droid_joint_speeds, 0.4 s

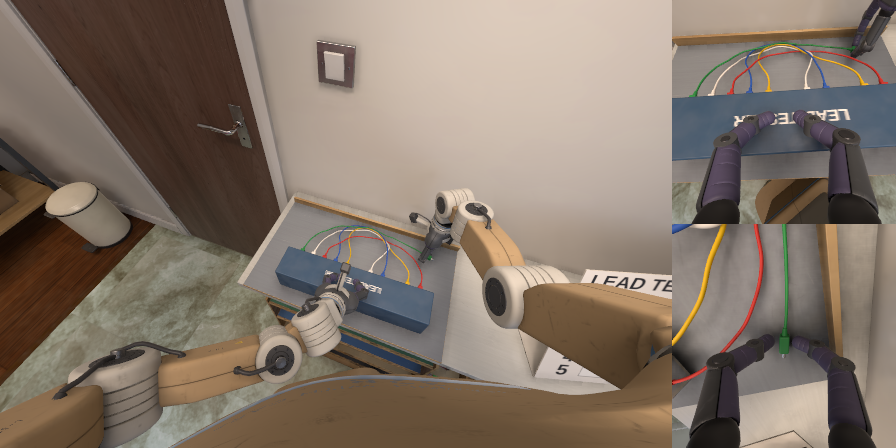R joints 27 7 9 50 -10 -77 48, 429 -363 24, 0 0 -100, 64 -77 0, 20, tips 0 -19 145, 0 17 145. L joints 30 -1 -94 76 20 -53 139, 359 -102 108, 61 -40 -69, -55 -84 0, 20, tips 0 19 146, 0 -18 146. Torso joints 657. Base. Camera 85 -15 738, 58 -12 -81, -20 -98 0

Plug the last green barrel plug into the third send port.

[0.01, 0.00, -0.01, -0.02, 0.00, 0.01, 0.00, 1.00, 0.000, 0.052, -0.026, 0.000, -0.067, -0.040, 0.00, 0.00, 0.00, 0.00, 0.00, 0.00, 0.00, 0.79, 0.000, 0.000, 0.000, 0.000, 0.000, 0.000, 0.000, 0.000, 0.000, 0.000]
